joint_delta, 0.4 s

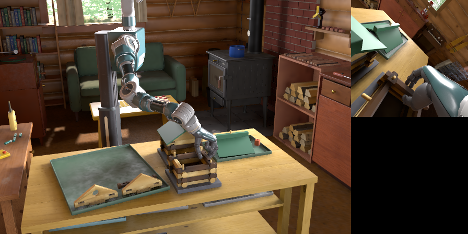R joints 30 56 0 45 76 -72 -70, 513 -610 105, 1 -7 -100, 89 46 -3, 25, tips 15 25 124, 24 66 125, 7 64 125, -10 43 56, -22 42 51. Torso joints 781. Base. Camera 613 -2088 810, -14 93 -34, 99 14 -2

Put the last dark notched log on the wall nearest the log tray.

R475515514543504496535501t500501500i500501500m500503500r500498504l500499504 B500500500
